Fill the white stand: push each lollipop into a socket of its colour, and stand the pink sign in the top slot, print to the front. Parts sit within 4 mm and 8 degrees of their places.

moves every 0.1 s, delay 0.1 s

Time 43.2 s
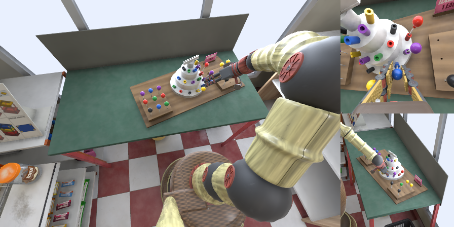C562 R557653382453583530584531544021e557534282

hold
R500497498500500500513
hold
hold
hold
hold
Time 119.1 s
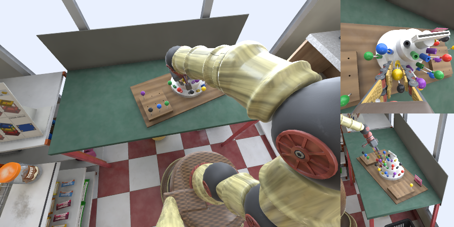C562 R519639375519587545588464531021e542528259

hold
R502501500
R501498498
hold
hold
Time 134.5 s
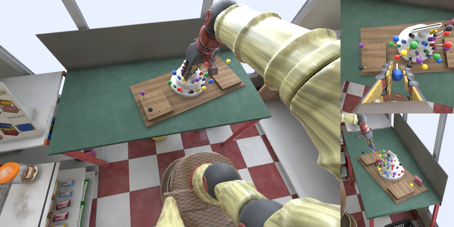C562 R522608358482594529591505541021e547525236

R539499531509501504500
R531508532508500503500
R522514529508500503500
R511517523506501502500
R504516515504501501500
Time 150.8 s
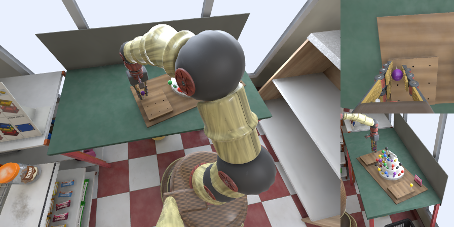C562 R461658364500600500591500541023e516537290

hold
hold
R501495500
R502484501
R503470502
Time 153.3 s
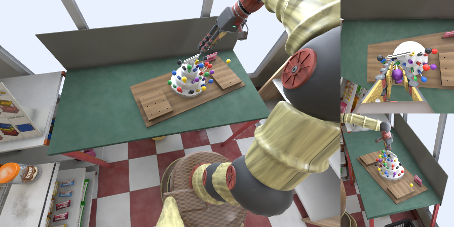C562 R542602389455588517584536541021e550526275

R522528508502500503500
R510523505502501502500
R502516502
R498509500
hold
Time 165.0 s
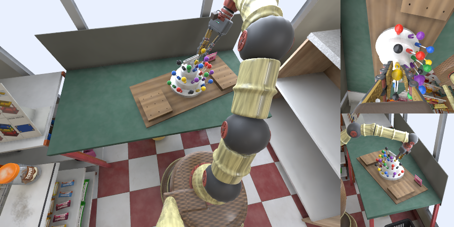C562 R544623407458587473560504420021e556549322

R493510495
hold
R493510495
R494510495500499500500
hold
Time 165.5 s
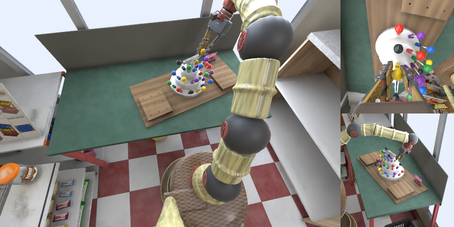C562 R543623407458587473560504420021e555549322

R495507496
R497503497
R500498499
hold
R500497499
hold
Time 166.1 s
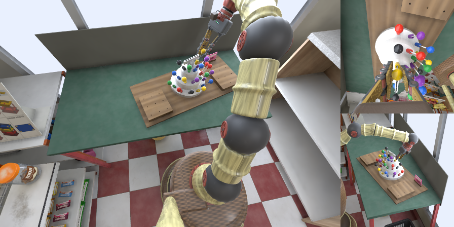C562 R544623407459587472561503421021e556549323

hold
R500497499500500500512
hold
hold
hold
hold
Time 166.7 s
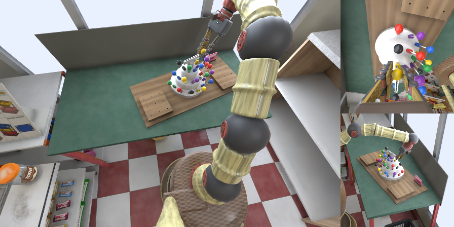C562 R544623407459587472561503421023e556549323

hold
hold
hold
R504491501
R511477505
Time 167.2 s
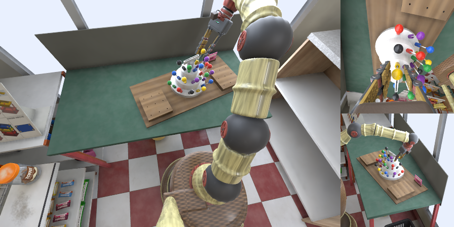C562 R544623407459587472561503421035e556549323

R517473511501501499500
R519482516502501498500
R520497523503502495500
R522512531505504491500
R523522536506505488500
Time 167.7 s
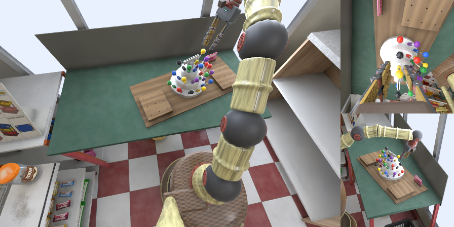C562 R554615417463590476559503419035e560554329

R523528536507505487500
R521531534507505487500
R519532533508505487500
R518535532508505487500
R517537530508505487500
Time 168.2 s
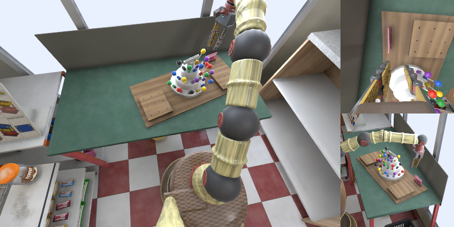C562 R566632436483598490551500414035e560566338

R515538526507505488500
R511537519506504490500
R506536511505502493500
R502534504
R500529500
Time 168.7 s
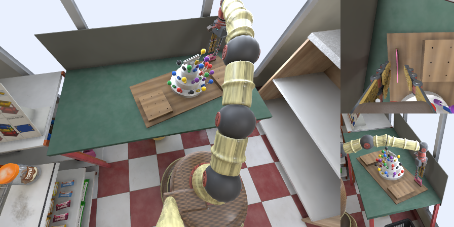C562 R572653447500600499545499411035e558573343

R499522499
R499512499
hold
R499499498
hold
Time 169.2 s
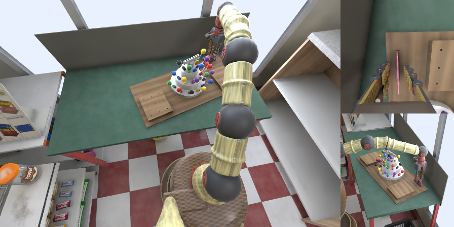C562 R572662447500600500545500411035e558575343

hold
hold
R500498499500500500465
hold
R500498498
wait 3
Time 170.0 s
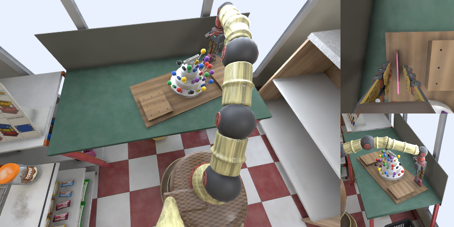C562 R572662447500600500545500411026e558575343

hold
hold
R499497499
R499493499
R499488499
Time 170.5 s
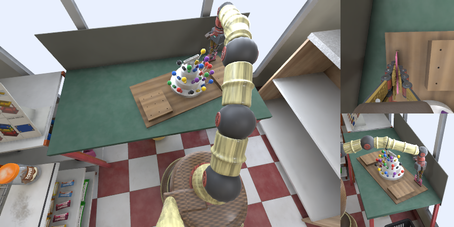C562 R572662447500600500545500411003e558575343

R499479499
R499472498
R495463493
R490457487
R485453482500499499500
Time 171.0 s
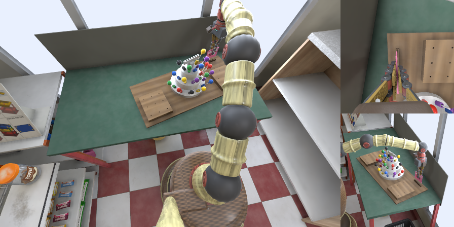C562 R571650446500600500545500411002e557571341

R483453479500498499500
R481455477500498499500
R480457476500498499500
R478458474500498499500
R477460472500499499500
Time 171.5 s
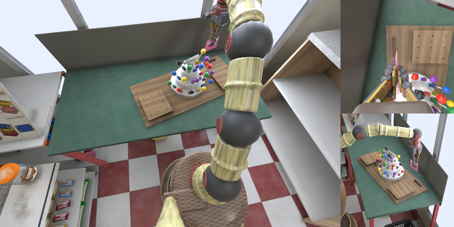C562 R562626436502600502548500412002e552555329

R476462470500499499500
R475464469500498499500
R473467468
R471470466500499500500
R470476464500498499500
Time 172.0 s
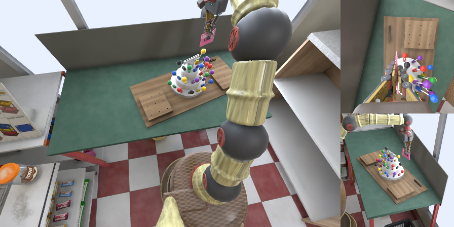C562 R549606420504600503550500414002e545540312

R469482463
R470492464500499500500
R473503467500499500500
R480512475
R488515484499499500500
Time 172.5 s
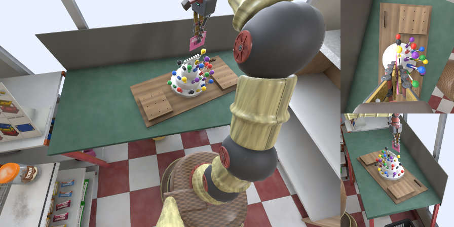C562 R532600402506600504553500415002e540530294

R495514493
R499509497
R501503498
hold
hold
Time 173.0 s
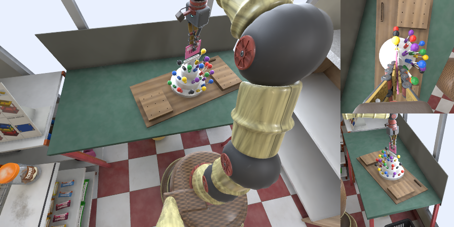C562 R528606397506600503553499415002e539530291

hold
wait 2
R502499499
hold
R502498499
hold
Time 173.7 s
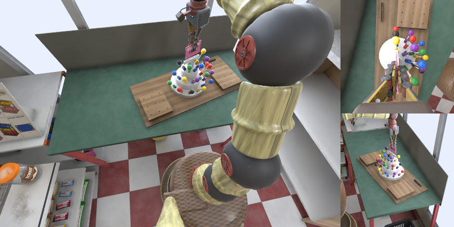C562 R529606397506600503553500415002e539530291

hold
hold
R501500499
R500502499
R500504498501499500500
R501504498
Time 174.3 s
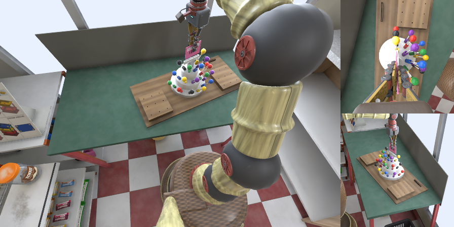C562 R529607397506600503553500415002e539530291

R501503499
R501504499
R499504498
R499502498499500501500
R501502499499500502500
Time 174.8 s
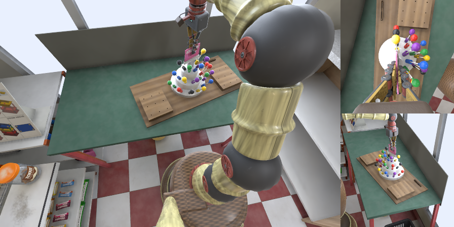C562 R528610397506600504554500416002e539530290

R502503499498500504500
R503504500498500504500
R503503500498500503500
R502503499
R502503499
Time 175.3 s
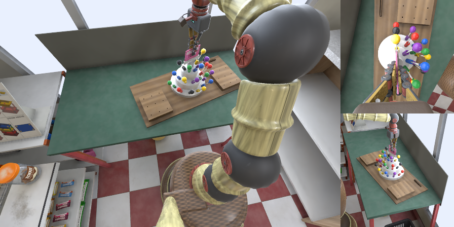C562 R529613397501600501554500416002e540531292

R501504499500500501500
R501503499
hold
hold
R501499499
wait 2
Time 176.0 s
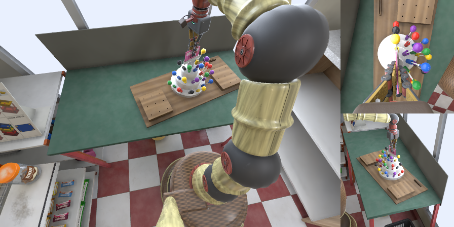C562 R529614397500600500554500416002e541531293

hold
R501499499500500500528
hold
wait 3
R501498499
hold
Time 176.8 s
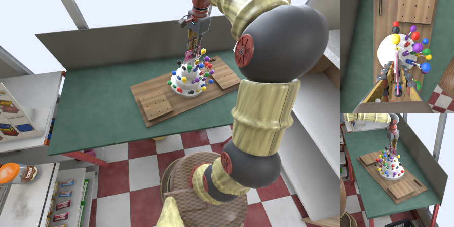C562 R529614397500600500554500416022e540531293

hold
hold
R501488499
R501473499
R504461496
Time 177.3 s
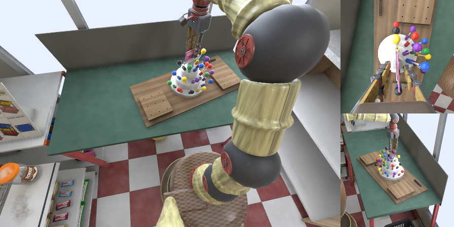C562 R529611397500600500554500416034e540531293

R507457491
R511462484
R514471479
R514482479
R511490484
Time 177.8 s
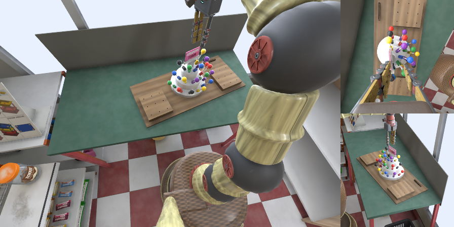C562 R533593390500600501554501416034e542527286

R507495490
hold
hold
hold
hold
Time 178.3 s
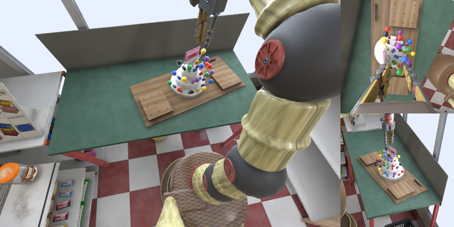C562 R536591387500600500554500416034e543526282

hold
hold
hold
hold
hold
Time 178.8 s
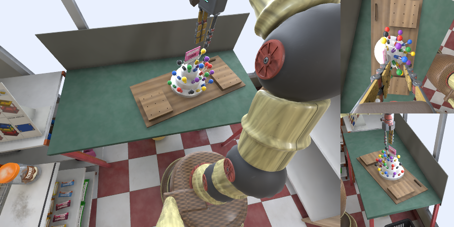C562 R536591387500600500554500416034e543526282

hold
hold
hold
hold
hold
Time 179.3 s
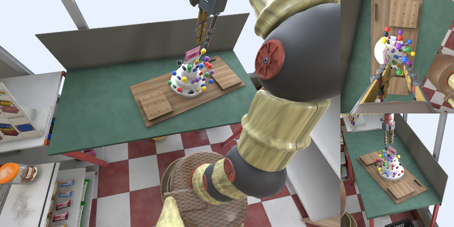C562 R536591387500600500554500416034e543526282

done
